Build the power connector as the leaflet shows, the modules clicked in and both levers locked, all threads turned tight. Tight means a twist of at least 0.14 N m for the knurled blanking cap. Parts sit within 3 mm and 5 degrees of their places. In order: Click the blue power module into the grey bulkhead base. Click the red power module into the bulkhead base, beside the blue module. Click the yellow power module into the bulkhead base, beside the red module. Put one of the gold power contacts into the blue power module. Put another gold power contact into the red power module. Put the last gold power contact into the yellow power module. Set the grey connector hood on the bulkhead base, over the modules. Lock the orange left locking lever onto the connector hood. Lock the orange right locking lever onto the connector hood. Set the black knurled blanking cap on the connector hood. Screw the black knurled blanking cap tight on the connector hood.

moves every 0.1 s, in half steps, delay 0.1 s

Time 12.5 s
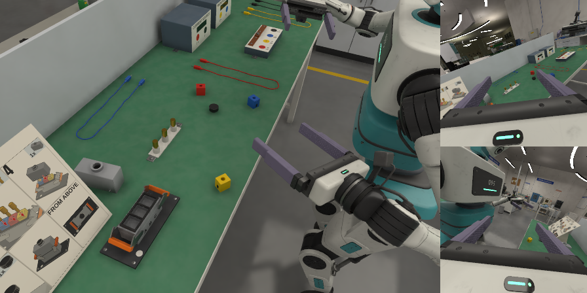C546 R574612482493507400401486506128e649633546 L537619378445507583583517554128e637655330

hold
B499500495
B496500482
B491500465
L501498502 B487501450
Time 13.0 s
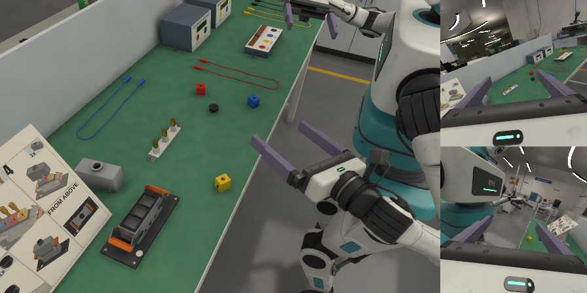C546 R579612485488507401402487511128e658633545 L536619382449507586586517549128e634655330

R503500501 B485501440
R503500501 B484501436
B484501437
L500500500 B486501443
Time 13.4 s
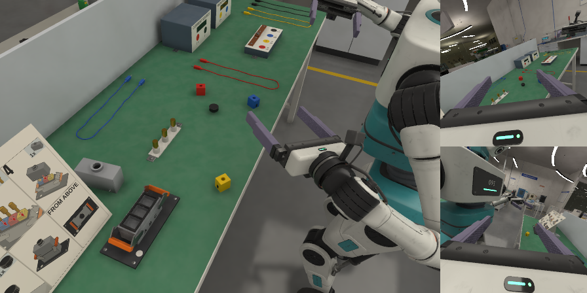C546 R600612491469507405406486530128e689633535 L538619399467507594593517532128e623655329

B489500453
R497500499 B493500468
B497500485
R497500499 L501502497
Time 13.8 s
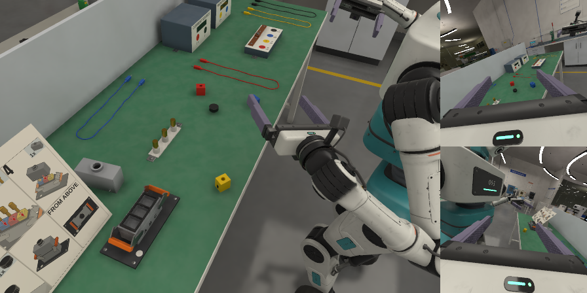C546 R611612493459507409409486540128e704633528 L540619409477507597596517522128e617655329

hold
L500500500
R500500500
hold
hold
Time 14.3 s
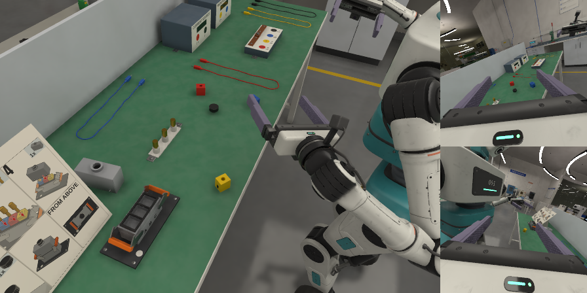C546 R610612493460507409409486539128e703633528 L540619408476507597596517522128e617655330

L498512518500502490460
L497524541499506477460
L495534571497510463460
L498540593496512455500
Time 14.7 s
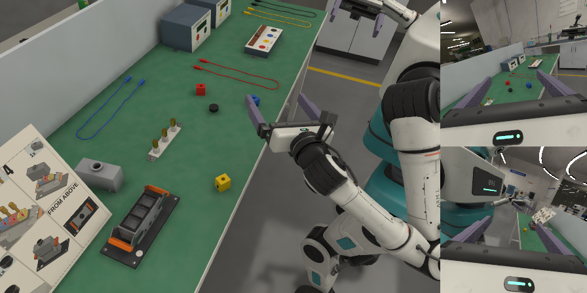C546 R611612493460507409409486539128e703633528 L539624417483511598598501517128e610654326

L502540605492512452500
L504538609490510454460
L504538609487508453466
L504536609484506452500e354474517
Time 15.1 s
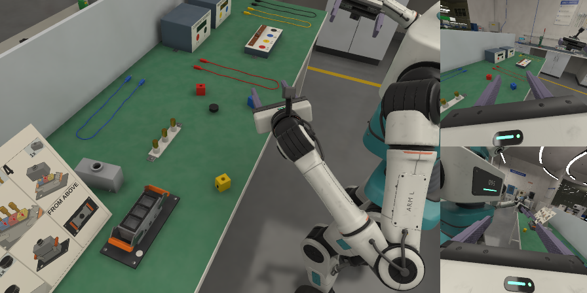C546 R611612493460507409409486539128e703633528 L540632441498523597594466510056e583649322

L508532604482506459500e359474538
L512526596482506466500e373478555
L518522590478504471500e391488575
L523520586476502475500e416512604
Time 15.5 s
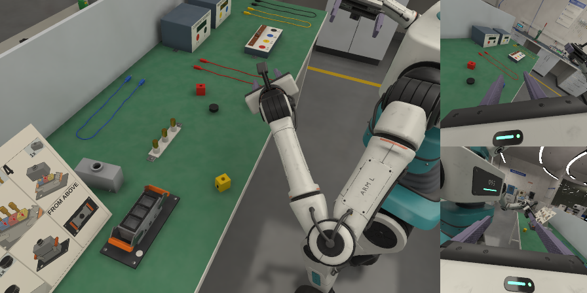C546 R610612493460507409409486539128e703633528 L543639463510536593582444513056e555645334

L529520589475502481500e435524625
L538524595470502484500e441518644
L545528598463500489500e450504660
L546540592457496498500
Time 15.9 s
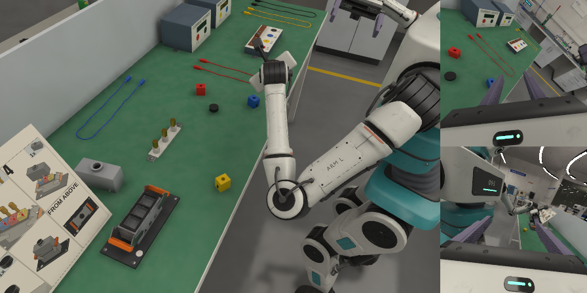C546 R610612493460507409409486539128e703633528 L551645483516555582574439527056e542648365

L541552578454494507500
L523564552456490518500
L498570526458488527500
L471574500461486532500
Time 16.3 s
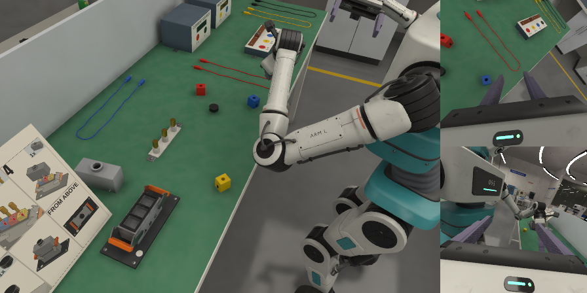C546 R611612493460507409409486539128e703633528 L556659495502581559578461550056e540644393

L453570484467488533500
L443558476473496531500
L444542475479502529500
L456528479485502520500
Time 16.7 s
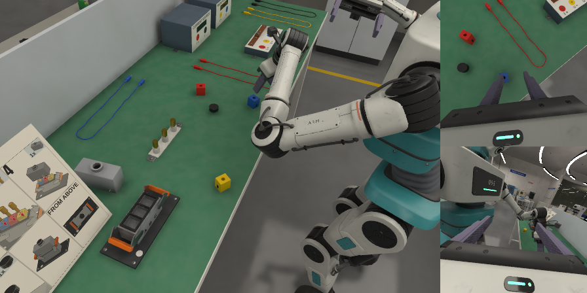C546 R610612493460507409409486539128e703633528 L544672491479589540581493558056e538640397

L471516486491500511500
L485508493
L496502498499500503500
hold
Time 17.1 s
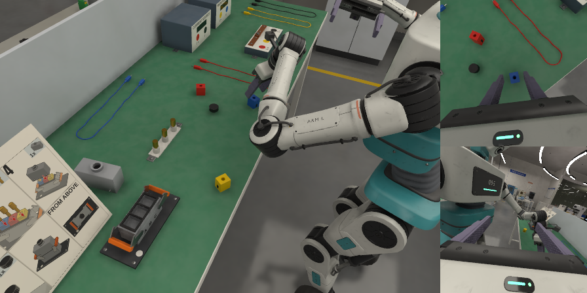C546 R611612493460507409409486539128e703633528 L540674489474589537581500558056e538639397

hold
L498518501500494500500
L497534502499488498500e506506501
L498532501e499500498
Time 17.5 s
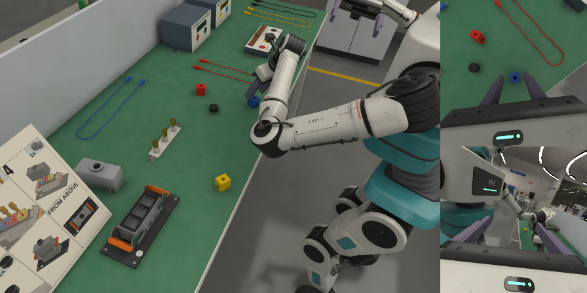C546 R611612493460507409409486539128e703633528 L540678489472589535579500562056e538640397

L498520501e494494495
L499512498e495496496
hold
hold
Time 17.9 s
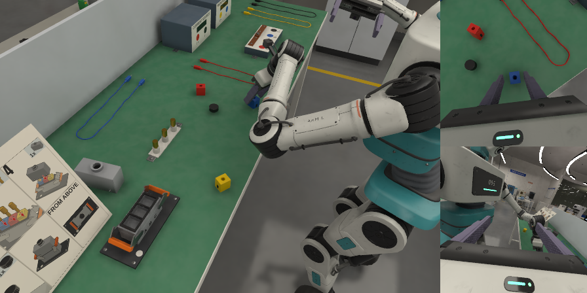C546 R611612493460507409409486539128e703633528 L539681489472589535578500562056e538640396

hold
L500500500500498500461
hold
hold
hold
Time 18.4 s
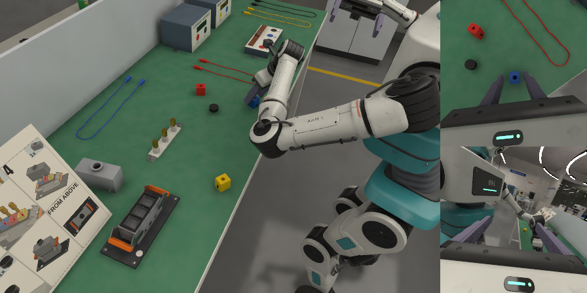C546 R611612493460507409409486539128e703633528 L539681489472589535578500563041e538640396

hold
hold
L498486497
L493464490500498500500
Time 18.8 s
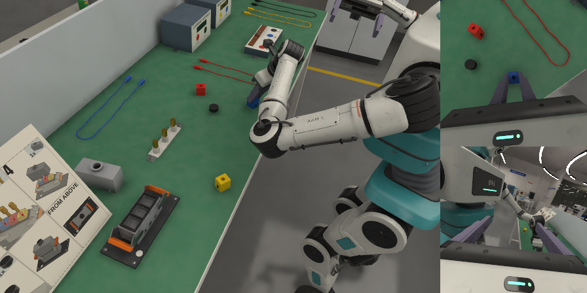C546 R611612493460507409409486539128e703633528 L539680489472590535578500563028e537639396

L476450465501496502500
L454450430500492500500
L440458405499490498500
L436468396500490500500
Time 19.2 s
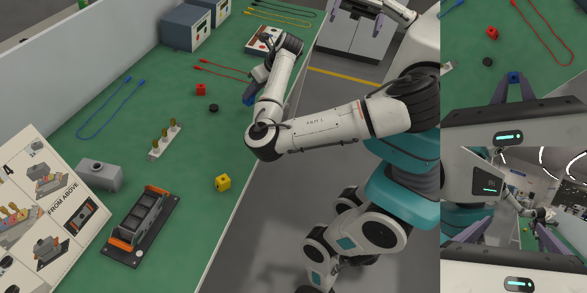C546 R610612493460507409409486539128e703633528 L530669475470589534574499567028e532635385

L435474394500488500500
L433478395497488499500
L432480394497490499500
L432484394500490500500
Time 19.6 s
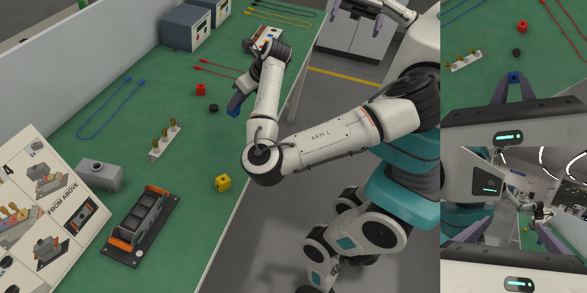C546 R611612494460507409409486539128e703633528 L515664452468590531568500573028e529628361

L432484394500490500500
L434486393498488501500
L434486393498488501500
L432488394498490501500
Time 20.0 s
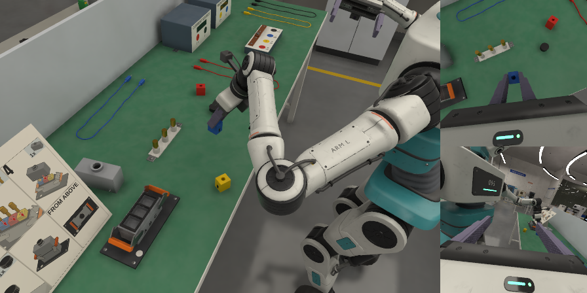C546 R611612493460507409409486539128e703633528 L500661428465589528562500579028e534614336

L432490394500490500500
L432490394500488500500
L434490393498488501500
L434492393497490499500
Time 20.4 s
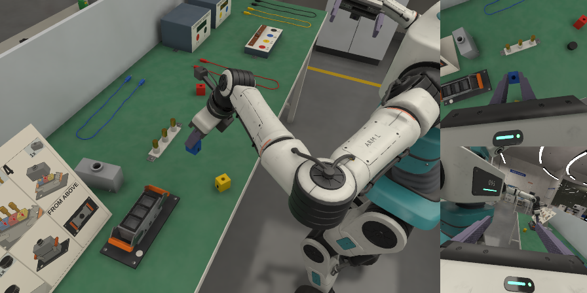C546 R611612493460507409409486539128e703633528 L485659405463589525555500583028e543592321

L432492394500490500500
L431494392500488500500e532452480
L433494391498488501500
L434496393498490501500
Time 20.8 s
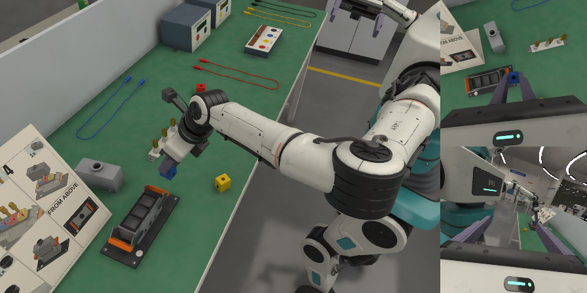C546 R611612493460507409409486539128e703633528 L470657381461590522548500588028e550580317

L436500396498490501500
L441504403500490500500
L451506422498492501500
L464510444498494501500
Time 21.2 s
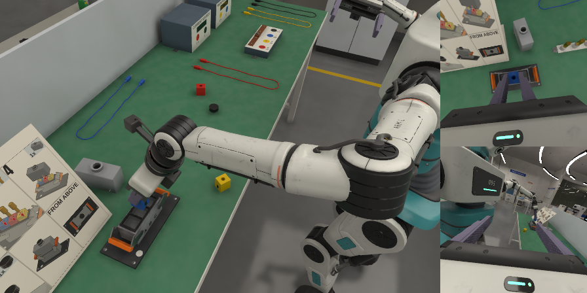C546 R610612493460507409409486539128e703633528 L457658360460590519542500591028e550581316

L480514468
L494516487
L499514498
L501510502
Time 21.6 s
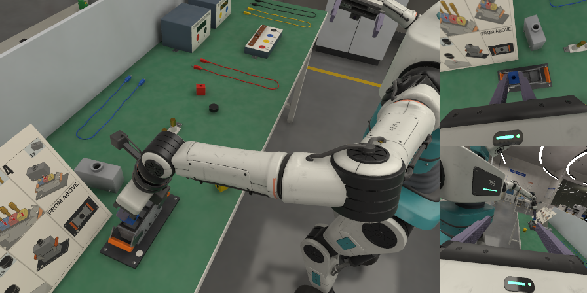C546 R611612493460507409409486539128e703633528 L454661356459589518541500591028e549582317

hold
hold
hold
L500508500
L502518499
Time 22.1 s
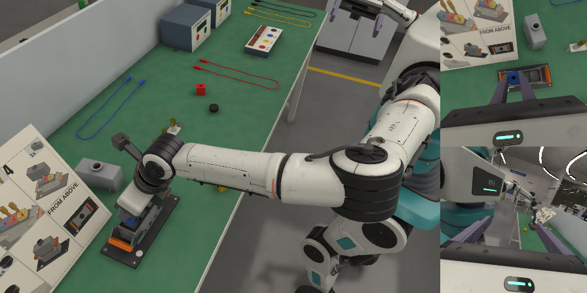C546 R611612493460507409409486539128e703633528 L454662356459589518541500591028e549583317

L502522499
L502522499
L500524500
L499534496
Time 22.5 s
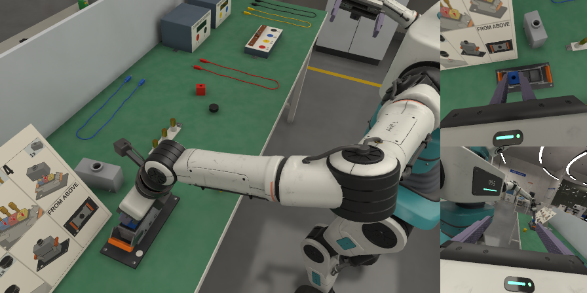C546 R611612494460507409409486539128e703633528 L454667356459589518541500591028e548584317

L499534496
L499534496
L499540496
L499546496
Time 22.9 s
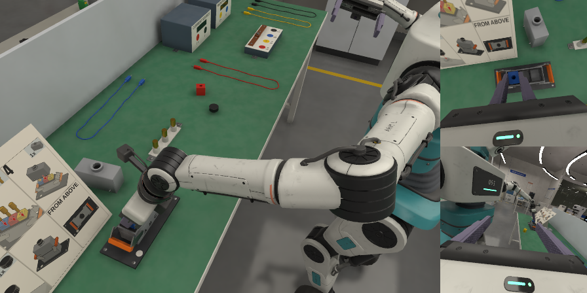C546 R611612494460507409409486539128e703633528 L454670356458589519541500591028e548585318

L499542496
L499540496
L499522496
L499504496
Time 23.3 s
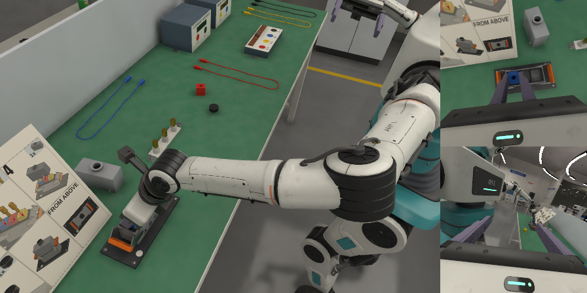C546 R611612494460507409409486539128e703633528 L454670356458588519541500591028e548584318

L499500496
hold
hold
hold
L499488496
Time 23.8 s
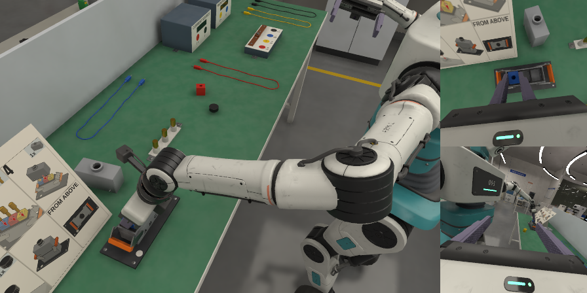C546 R611612493460507409409486539128e703633528 L454670356459589519541500591028e548584318

L501474494
L499460496
L499446496
L501444494
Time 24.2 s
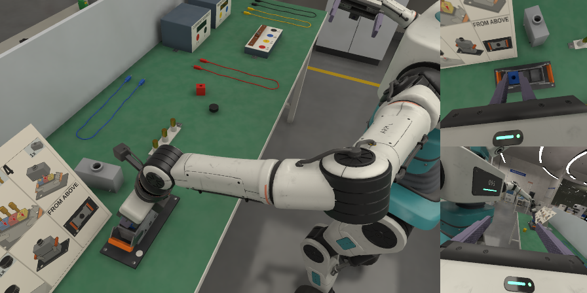C546 R610612493460507409409487539128e703633528 L454665356460590519541499591028e549583317

L501470494
L497494499
L498496501
hold
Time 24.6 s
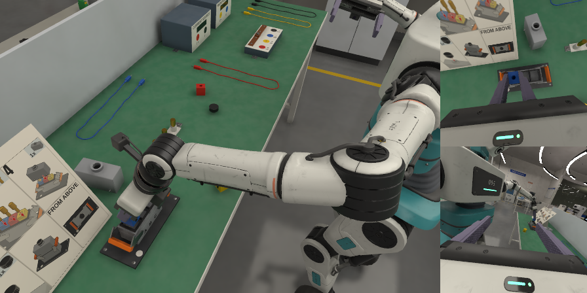C546 R610612493460507409409486539128e703633528 L454661356459590518541500591028e549582317

L500498500
hold
hold
L500508500
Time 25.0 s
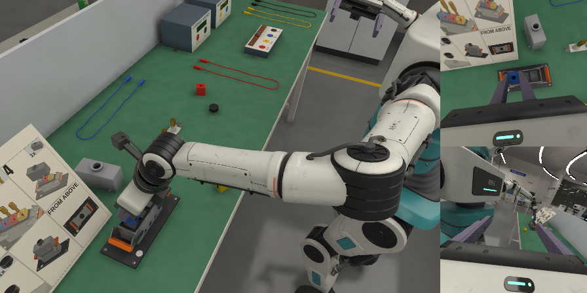C546 R610612493460507409409486539128e703633528 L454661356459589518541500591028e549582317

L498518501
L498524501
L500524500
L502524499
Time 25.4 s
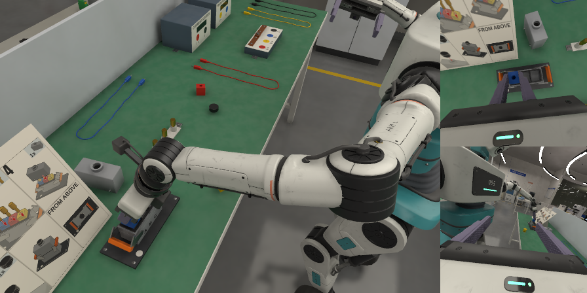C546 R611612493460507409409486539128e703633528 L454665356459589519541500591028e549583317

L501528497
L501540497
L499550496
L498542497
